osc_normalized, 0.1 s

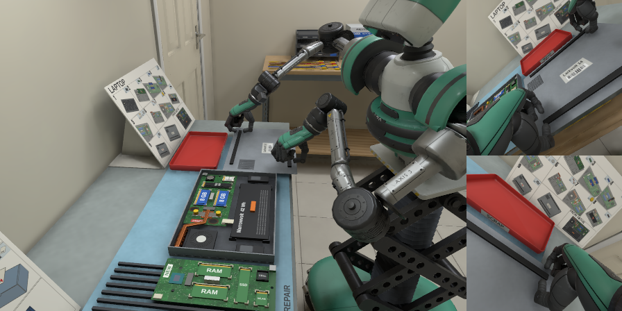R 467 -372 819, 0 0 -100, 97 -24 0, 11, tips 17 28 107, 18 66 108, 6 43 73, -10 41 62, -22 40 57. L 350 -94 830, 0 0 -100, -97 24 0, 11, tips 18 -28 106, 17 -66 108, 7 -43 73, -10 -41 63, -22 -40 56. Base. Camera 606 769 1330, -9 -88 -47, -99 11 -2

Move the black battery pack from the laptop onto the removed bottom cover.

[0.001, 0.003, 0.050, 0.000, 0.000, 0.014, 0.76, 0.000, 0.000, 0.000, 0.000, 0.000, 0.000, 0.000, 0.002, 0.007, 0.000, 0.000, 0.007, 0.000, 0.000, 0.000, 0.024, 0.035, 0.074, 0.000, 0.001, -0.056, 0.76, 0.000, 0.000, 0.000, 0.000, 0.000, 0.000, 0.000, 0.000, 0.000, 0.000, 0.000, 0.000, 0.003, -0.004, 0.008, 0.000, 0.000, 0.000]
